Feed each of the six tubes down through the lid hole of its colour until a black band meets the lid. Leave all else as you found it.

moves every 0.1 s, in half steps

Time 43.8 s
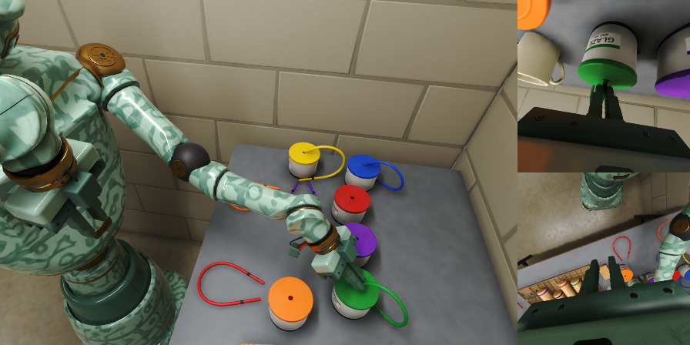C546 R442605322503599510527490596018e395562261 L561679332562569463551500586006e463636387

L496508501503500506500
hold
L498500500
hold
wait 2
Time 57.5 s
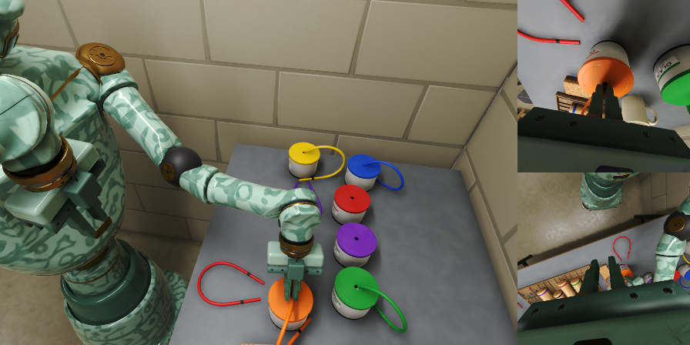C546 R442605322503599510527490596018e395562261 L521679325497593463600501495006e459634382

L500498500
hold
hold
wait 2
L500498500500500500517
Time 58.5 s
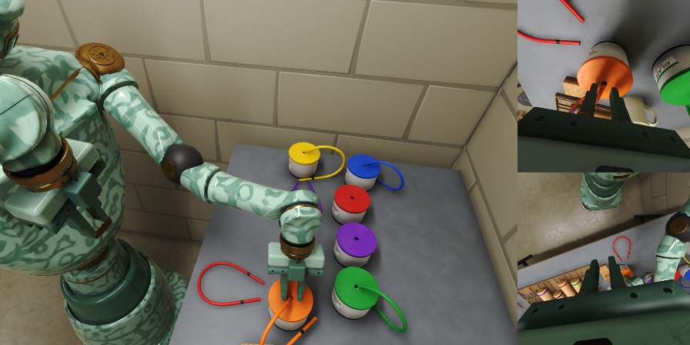C546 R442605322503599510527490596018e395562261 L521679326497593464600501495023e460632381

L499488504
L498468512501502496500
L494446527503508494500
L484440543506516485500e495546525
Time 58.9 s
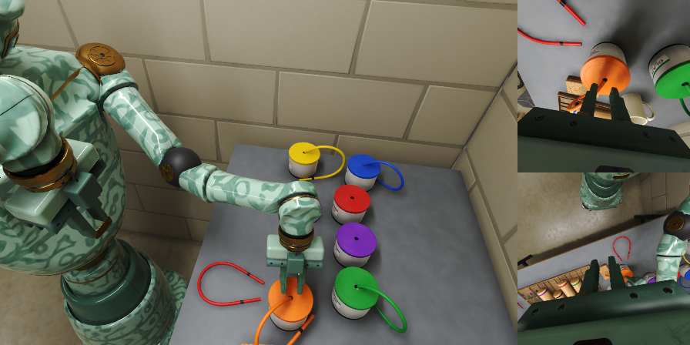C546 R442605322503599510527490596018e395562261 L520673328499594465600499493023e459634381

L469454555513530476500e501566550
L455482555520542471500e498572561
L450504547526550468500
L448522535530554470500
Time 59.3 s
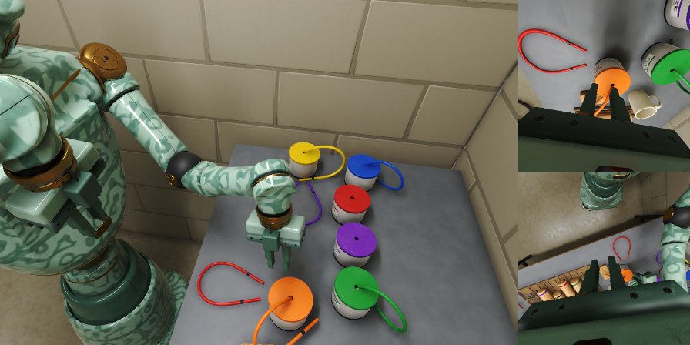C546 R442605322503599510527490596018e395563261 L512668339511597476592481466023e458648392

L450532521533554473500
L455538508535554475500
L457538498537554477500
L458536486538554481500e503502508
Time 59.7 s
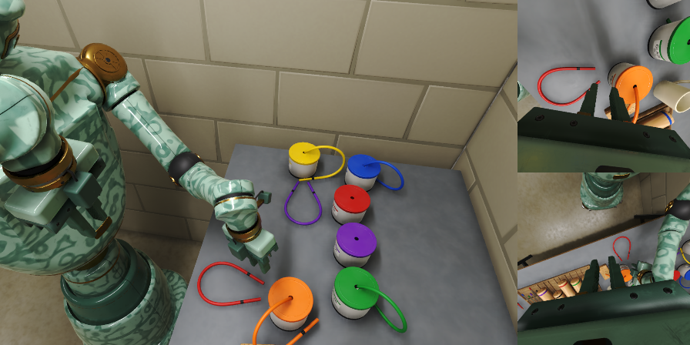C546 R442605322503599510527490596018e395562261 L503675341524597493566479428023e456654399

L457536478538554483500e502496498
L456538474536554481500e492500489
L455538470532552480500
L458546471526544482500
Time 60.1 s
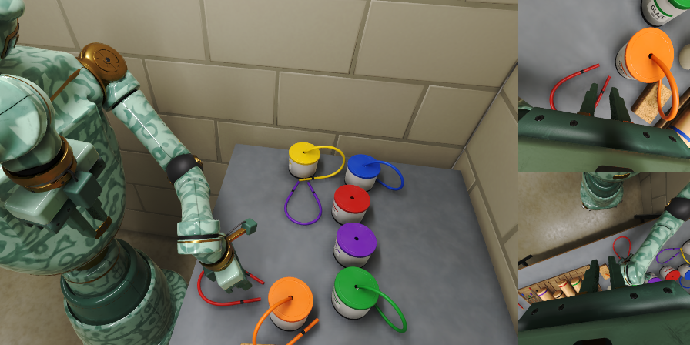C546 R442605322503599510527490596018e395562261 L494683335537592507531494405023e455655397

L469556480516532486500
L482554488507518491500
L492538497501508496500
L496518501
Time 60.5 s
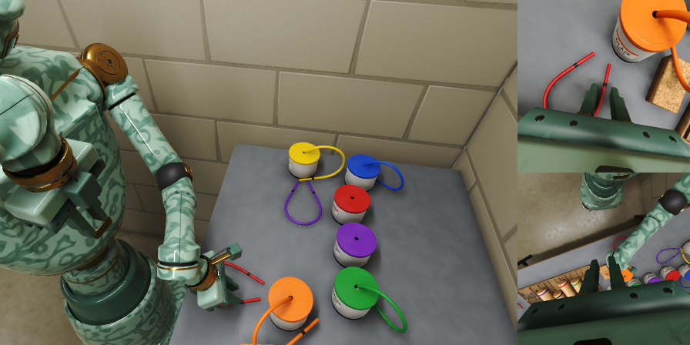C546 R442605322503599510527490596018e395562261 L489694333545589507515500401023e448660396

L498508500
hold
hold
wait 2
L502506498
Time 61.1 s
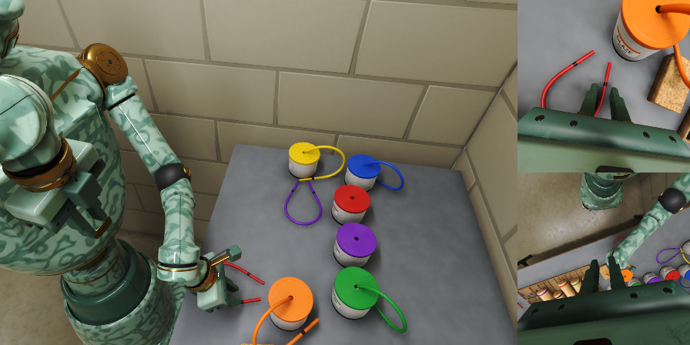C546 R442605322503599510527490596018e395562261 L489695332545589507515500401023e447661397

L501512496
L501514496500502500500
L500514498e498502500
L500518500e498502502
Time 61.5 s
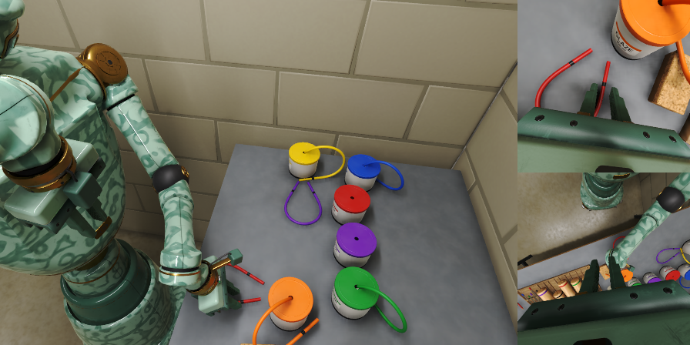C546 R442605322503599510527490596018e395562261 L489698332545589507515500401023e446661396

L500522500
L498518500
L498510500
hold
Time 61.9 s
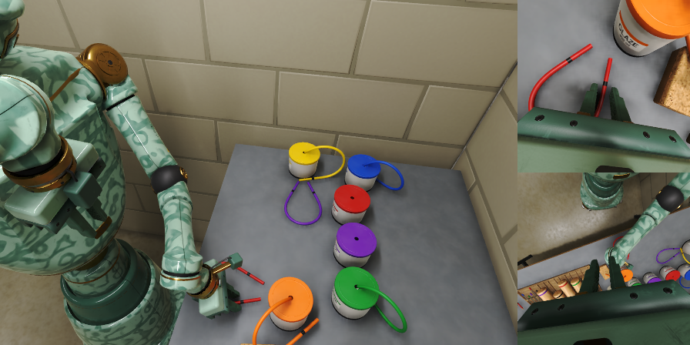C546 R442605322503599510527490596018e395562261 L489701332545589507515500401023e444662396

hold
L500500500
hold
hold
L500500502500500500477
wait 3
L500500500
hold
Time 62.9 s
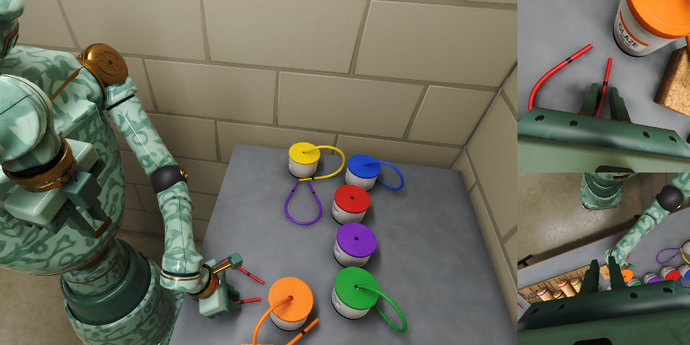C546 R442605322503599510527490596018e395562261 L489701332545589507515500401009e444662396

hold
hold
L500488500
L500468500
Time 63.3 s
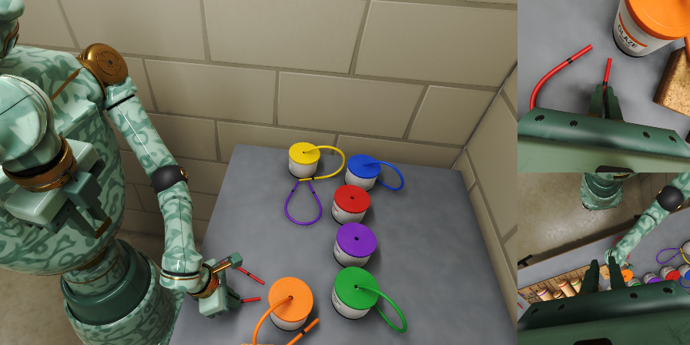C546 R442605322503599510527490596018e395562261 L489700332545589507514500401006e444662396

L502434500494494497500
L502396502487488494500e543474506
L503376504479480491500e554466509
L505376505470474490500e552464509
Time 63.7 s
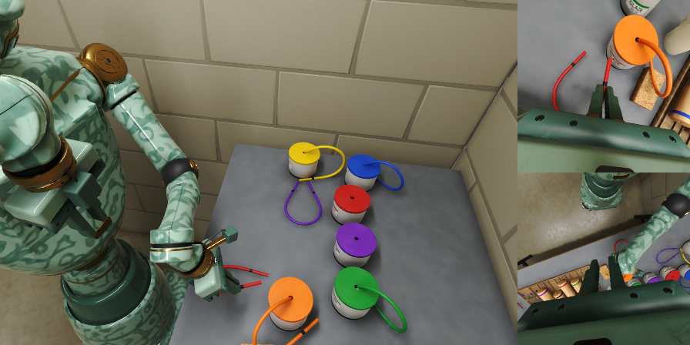C546 R442605322503599510527490596018e395562261 L490678332550587501524487404006e452657397

L509388507462466489500e540470511
L515398510456462490500
L520408515452458488500
L525422519450454491500
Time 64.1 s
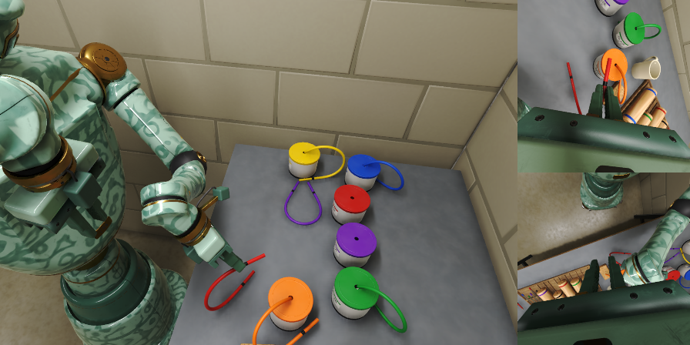C546 R442605322503599510527490596018e395562261 L493658334558581488546456423006e458653400

L530434524449452493500e493510505
L534446528449452495500e486516504
L539454533449450495500e478522501
L543464536447448497500e472524500
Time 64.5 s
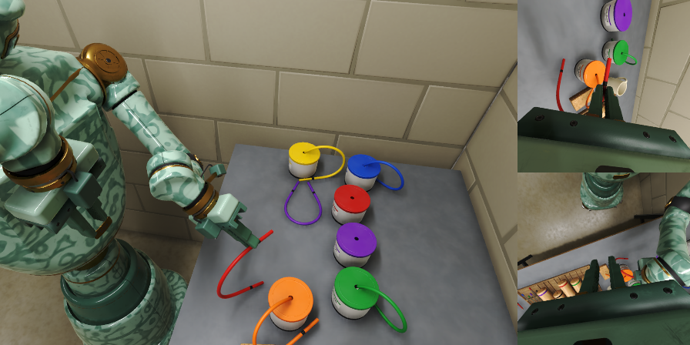C546 R442605322503599510527490596018e395562261 L501647340566573482565432465006e455657400

L548472540447450499500e472522500
L550480544449450499500e474520500
L555486545450450501500e478518499
L557490547450452501500e480514499
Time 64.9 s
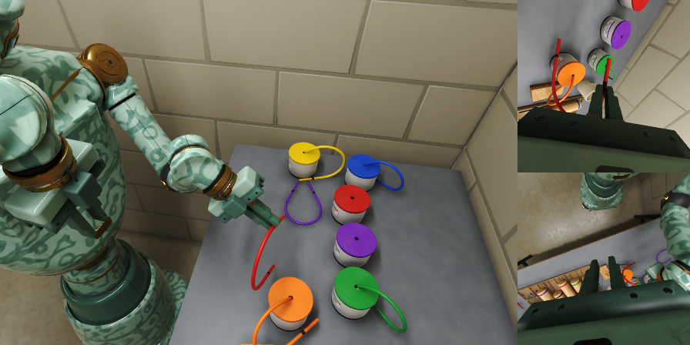C546 R442605322503599510527490596018e395562261 L512643349572566481569429517006e450661400

L559494548450452503500e484512498
L561496550450452503500e486508498
L563500550450454503500e491504495
L565500550452454505500e495498493
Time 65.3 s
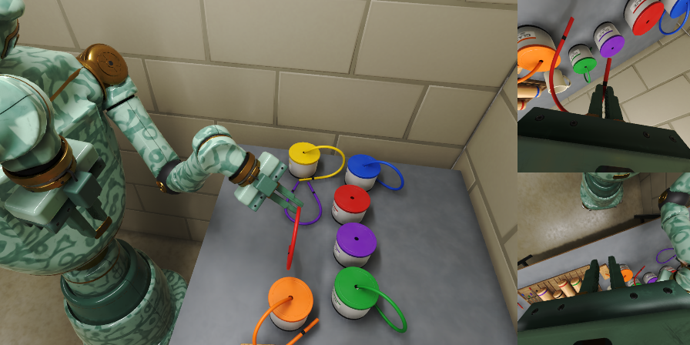C546 R442605322503599510527490596018e395562261 L526643359577562483557446562006e447662400

L568502553452456506500e503492492
L572500555452458506500e511486490
L574502556455458508500e521482491
L578500556457460512500e533472493
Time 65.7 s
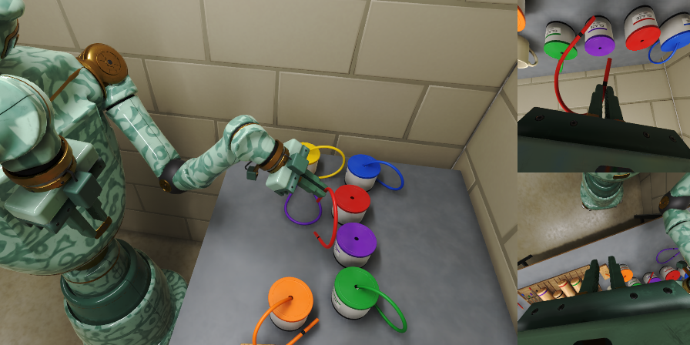C546 R442605322503599510527490596018e395562261 L541643371578562487535475590006e449660398

L581510558462462515500e542464498
L581526560466466519500e545462506
L574558556474474518500e534476514
L563594550485486510500e513500520
